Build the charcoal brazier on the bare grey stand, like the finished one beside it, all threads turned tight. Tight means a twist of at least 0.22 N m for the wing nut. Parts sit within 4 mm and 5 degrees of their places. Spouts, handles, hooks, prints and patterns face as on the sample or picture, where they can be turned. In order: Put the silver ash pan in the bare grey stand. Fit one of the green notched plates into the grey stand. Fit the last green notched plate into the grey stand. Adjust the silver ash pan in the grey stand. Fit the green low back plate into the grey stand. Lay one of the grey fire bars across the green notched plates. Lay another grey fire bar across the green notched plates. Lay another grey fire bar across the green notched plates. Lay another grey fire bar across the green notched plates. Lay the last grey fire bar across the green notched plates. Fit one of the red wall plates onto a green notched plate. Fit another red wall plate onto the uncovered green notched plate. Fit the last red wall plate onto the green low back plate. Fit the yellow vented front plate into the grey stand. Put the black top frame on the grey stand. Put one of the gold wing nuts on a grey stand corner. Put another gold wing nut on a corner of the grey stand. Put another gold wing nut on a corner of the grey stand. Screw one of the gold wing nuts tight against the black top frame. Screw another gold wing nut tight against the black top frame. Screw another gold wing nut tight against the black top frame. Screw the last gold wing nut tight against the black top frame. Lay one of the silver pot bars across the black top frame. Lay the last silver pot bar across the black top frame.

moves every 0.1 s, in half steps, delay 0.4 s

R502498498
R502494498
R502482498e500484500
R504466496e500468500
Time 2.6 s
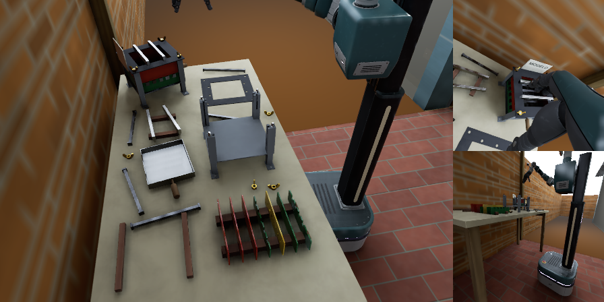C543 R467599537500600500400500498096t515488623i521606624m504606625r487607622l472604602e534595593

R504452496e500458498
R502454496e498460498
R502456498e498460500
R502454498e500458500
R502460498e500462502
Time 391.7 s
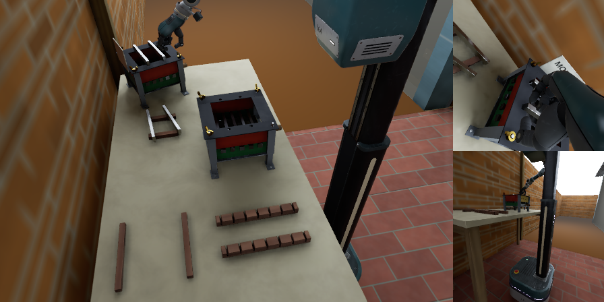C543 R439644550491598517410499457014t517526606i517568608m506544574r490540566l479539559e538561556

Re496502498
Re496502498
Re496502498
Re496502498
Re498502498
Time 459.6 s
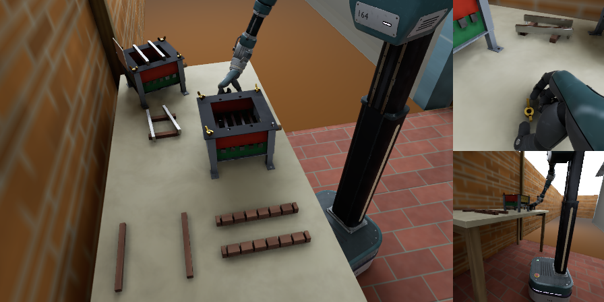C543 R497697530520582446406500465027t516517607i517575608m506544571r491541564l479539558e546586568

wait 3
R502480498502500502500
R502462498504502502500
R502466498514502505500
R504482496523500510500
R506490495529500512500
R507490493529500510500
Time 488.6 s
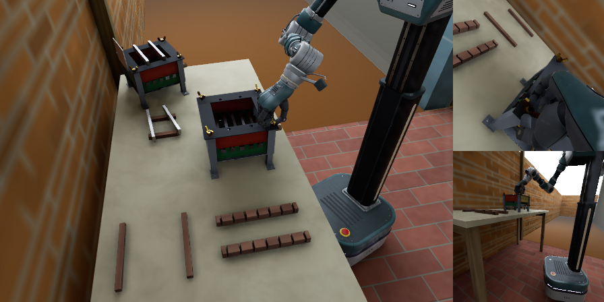C543 R528658439497600500409497459008t518529606i518561607m506543568r490541561l479540555e559629530

Rm500500505r500500502
Rm500499502l500499501
R504498498m500499500
hold
Rl501500501
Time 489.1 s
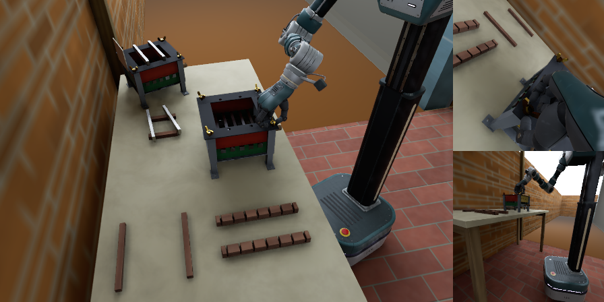C543 R528658439497600500409497459014t517526607i517567607m506545573r490540565l478540558e560629530

Rm500500499
R502490500
R502476500
R502462500
R502450498
R502442498
R504436498e477482484
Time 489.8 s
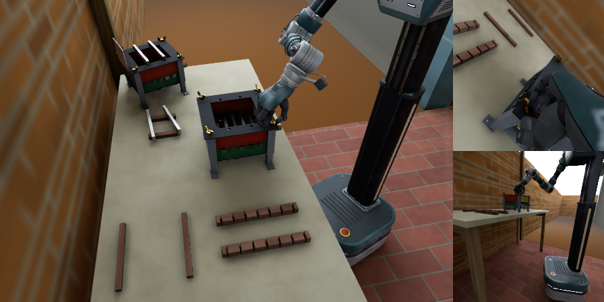C543 R528657439497600500409497459014t517527607i518567607m506544574r490540566l479539560e559629530

R504438498
R502452500
R502472500
hold
hold
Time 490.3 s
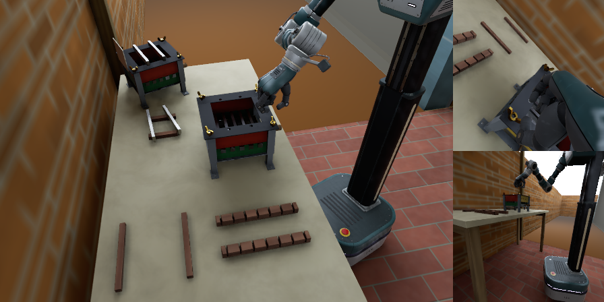C543 R528642439497600500409497459014t517527607i518567607m506544574r490540566l479539560e556627527

hold
hold
hold
R504500498
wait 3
B501502500
B502508500
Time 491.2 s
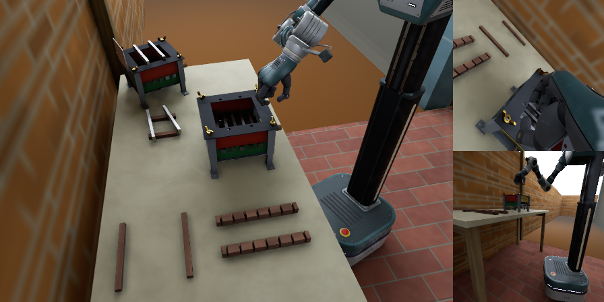C543 R528637439497600500409497459014t517527607i518567607m506544574r490540566l479539560e553625524

B503517500
B504527500
B505535500
B507543500
B508549500
B509555500
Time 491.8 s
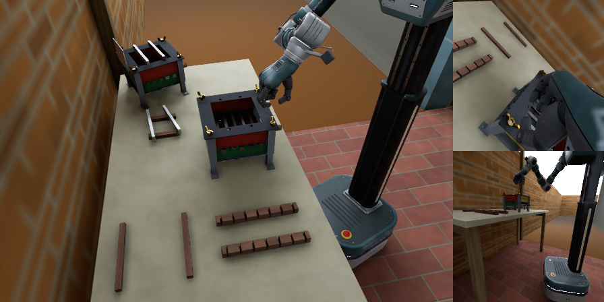C543 R529637435497600500409497459014t517527607i518567607m506544574r490540566l479539560e555625521

B509559501
B510563501
B510566501
B511567500
B511567500
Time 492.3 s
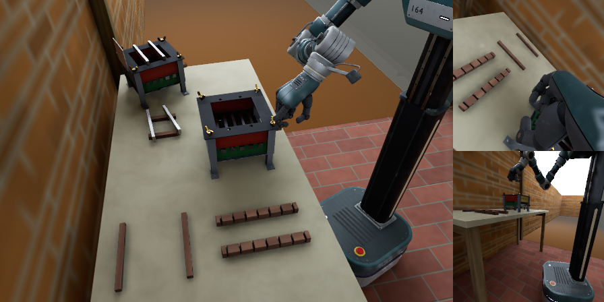C543 R539637410497600500409497459014t517527607i518567607m506544574r490540566l479539560e563625499

B511566500
B510564500
B509560500
B508555501
B508550501
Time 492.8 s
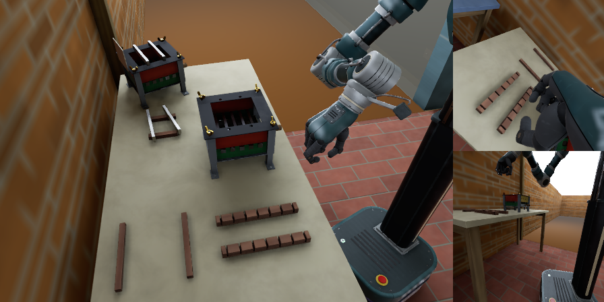C543 R553637376497600500409497459014t517527607i518567607m506544574r490540566l479539560e576625465

B507543500
B506535500
B504527500
B503519500
B502510500
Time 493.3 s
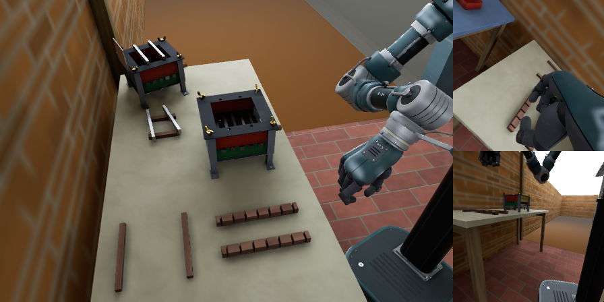C543 R564637347497600500409497459014t517527607i518567607m506544574r490540566l479539560e588625436

hold
hold
hold
hold
hold
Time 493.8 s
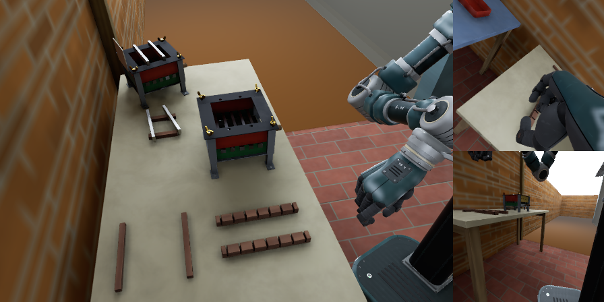C543 R569637337497600500409497459014t517527607i518567607m506544574r490540566l479539560e593625423

hold
hold
hold
hold
Rt504502501i499504503m500500501
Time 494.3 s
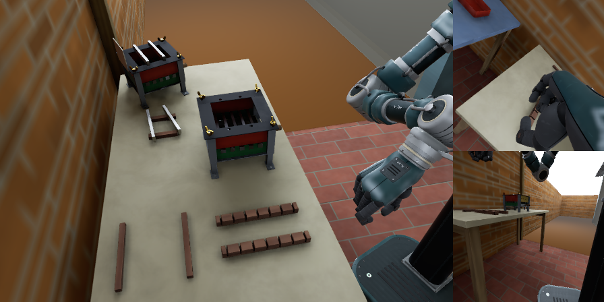C543 R568637337497600500409497459014t517527607i518567607m506544574r490540566l479539560e593625423

Rt525514502i499521509m499499515r500499505l500499501
Rt543532495i501548506m497529545r498509534l499500516
Rt544549482i504564490m497582543r493551553l493521540
Rt522556470i507548484m499601513r492596530l482564536
Rt496549469i509527483m501575485r495588500l480579509
Rt488530480r499550482l486557489
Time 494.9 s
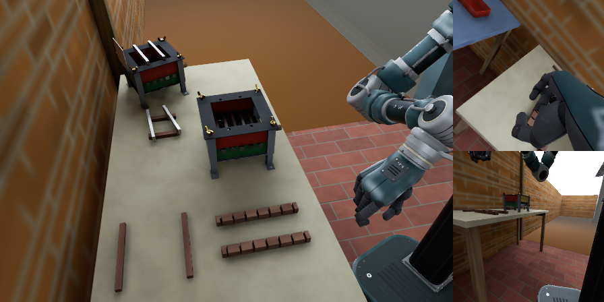C543 R568637337497600500409497459013t533534609i516581615m506542585r490539570l479539561e593625423

Rt492511492i502500500m500507494l497519490
Rt498494506i494478519m499480512r501494504l499503498
Rt495477513i491445530m499432516r502456517l503479511
Rt484464513i492420522m501404483r505414497l511443508
Rt470456503i497434508m503424455r506416460l518426478
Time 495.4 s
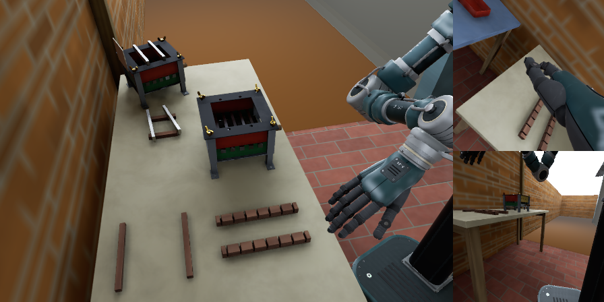C543 R568637337497600500409497459027t560603574i526642598m504647607r483638605l459617592e593625423

Rt471463497m502466455r505450451l514447460
Rt481479494i501487498m501493478l510480465
Rt492491497m500499493
Rt496497497r501500494l501500494
R499500510500502500500t498498498i500496499l500501496
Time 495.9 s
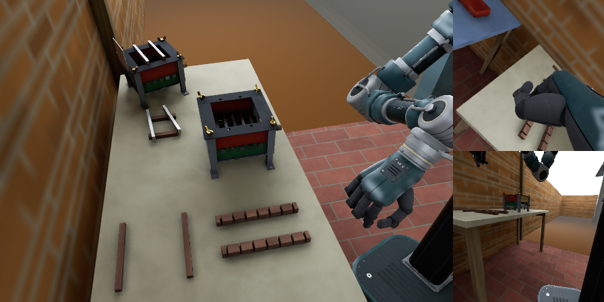C543 R568637337497600500409497459000t537561587i516559627m505546588r489544589l472545588e593625423

R492500529500508502500t498498499i500496499r500501496l500501497
R483502557500516502500t499499499
R476502578500520502500
R473504592498524502500
R470504596500526504500e510490581
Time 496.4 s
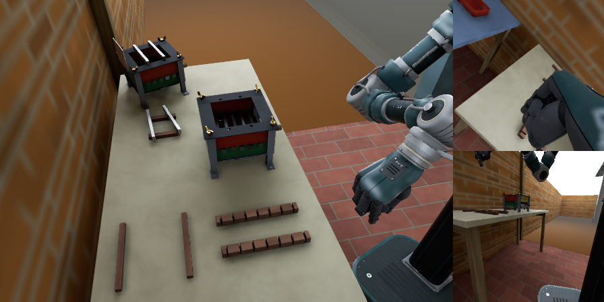C543 R568637339497600500409497460000t522545581i517550625m506544575r490540567l478538561e593625424

R470504598500526504500
R468502596500526502500
R468504596500526502500
R468504598502526504500
R470504598502526504500e518470578
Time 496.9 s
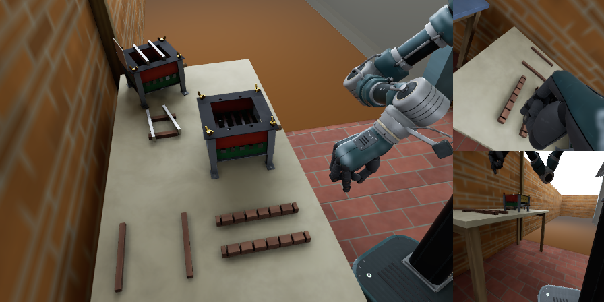C543 R560638362494600500402494480000t521545580i517548625m506544575r490540566l478539560e596624441

R470502598500526504500
R468502596500526504500
R468504596502526502500
R468504596502526502500
R470504598502526504500e523456562
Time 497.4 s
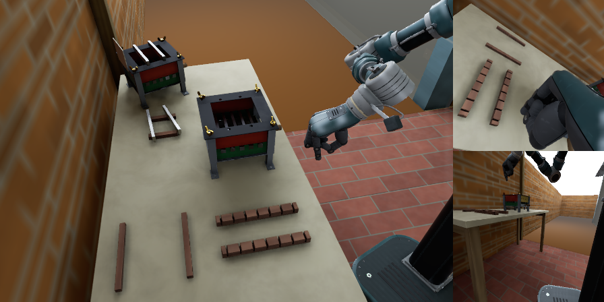C543 R550639388492600501400492504000t521545580i517548625m506544575r490540566l478539560e600619462

R470502598502524504500
R468502598502526502500
R468504594502526502500
R471506590502524504500
R476510578502520504500e520476526
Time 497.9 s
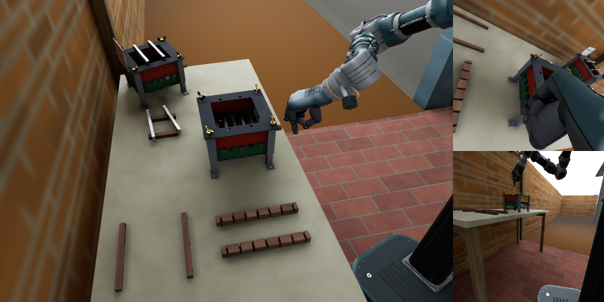C543 R541641415489599503404489527000t521545580i517548625m506544575r490540566l478539560e607609479

R483514557502516502500
R491512533502510502500
hold
hold
hold
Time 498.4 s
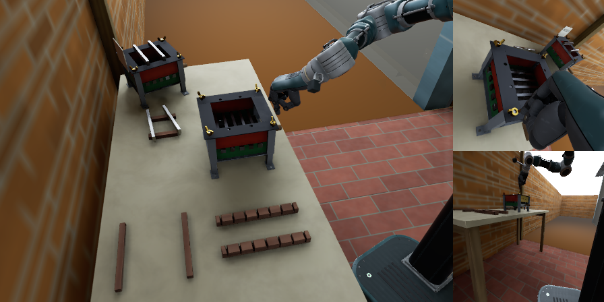C543 R532643439488599506412487546000t521545580i517548625m506544575r490540566l478539560e613601489

hold
R484510495
R469522489
R473534492500500498500
R490536495
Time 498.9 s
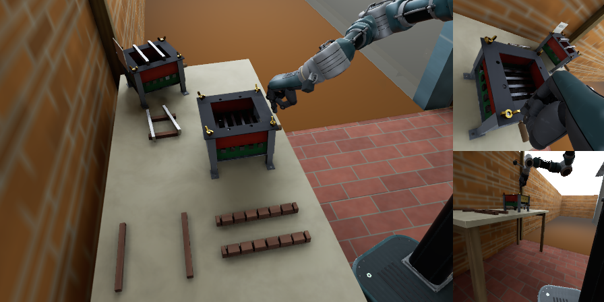C543 R531644442488599507414486549000t521545580i517548625m506544575r490540566l478539560e614601490

R513522507
R529506514
R537498509e520484520
R538498497e517488515
R533498485
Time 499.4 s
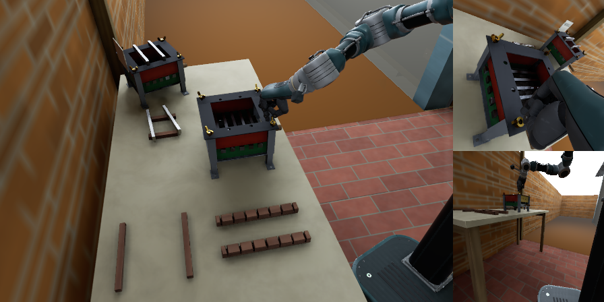C543 R526651440489599507414487549000t521545580i517548625m506544575r490540566l478539560e611605486

R526498476
R513500469
R499500468i501495498
R482498470i501494498
R472498476
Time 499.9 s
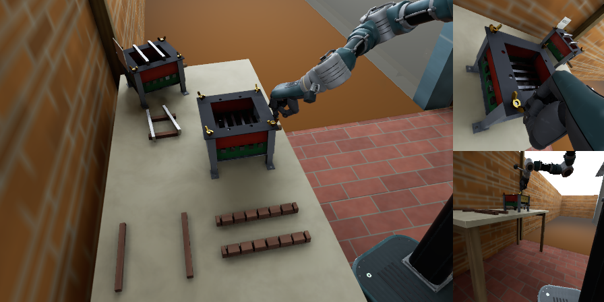C543 R534651441488599507414486549000t521545580i517552626m506544575r490540566l478539560e616603489

R465500487
R464500499
R471498514
R480498522i499503501
R494498528i499504502
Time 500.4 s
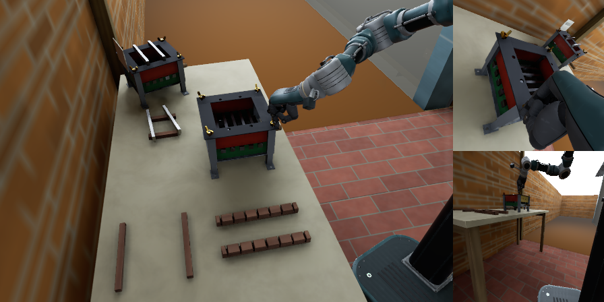C543 R531651434489599507414487549000t521545580i518544623m506544575r490540566l478539560e612608484

R508498531i499505502e510476525
R520498528i499505502
R530500521i499504501
R539500511i499504501
R542500499
